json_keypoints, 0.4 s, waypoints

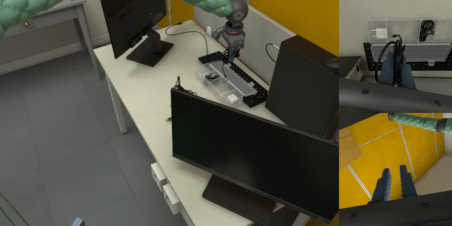R 558 47 546, 9 100 3, -99 9 11, 17. L 628 971 218, 0 0 -100, -55 83 0, 9. Camera 742 -66 951, -25 65 -72, 95 31 -5
{"right": {"points": [547.5, -72.7, 542.1, 576.9, 45.1, 543.5, 539.9, 48.4, 547.7]}, "left": {"points": [628.1, 971.4, 338.2, 620.5, 983.5, 218.2, 636.4, 959.5, 218.2]}}

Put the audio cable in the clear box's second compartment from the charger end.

{"right": {"points": [548.3, -72.1, 541.6, 577.7, 45.7, 543.0, 540.7, 49.0, 547.2]}, "left": {"points": [622.2, 970.7, 237.2, 612.2, 981.2, 117.3, 630.8, 960.8, 117.1]}}
